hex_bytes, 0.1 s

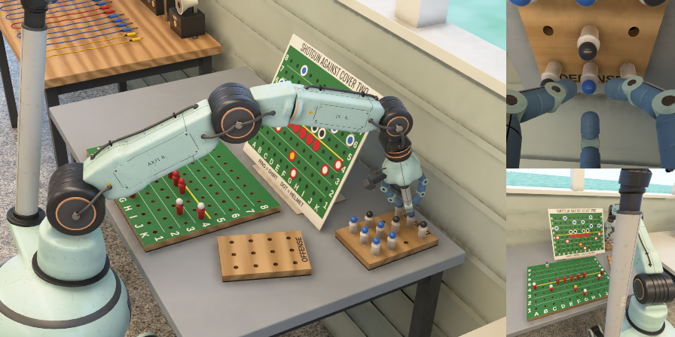R 373 1001 1389, 27 96 7, 3 -8 100, 29, tips 0 -22 147, 20 12 147, -20 11 146. Base. Camera 1092, 0 55 84, 100 -1 0

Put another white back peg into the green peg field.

800800800800800800CAC800800800800800800800800800800800800
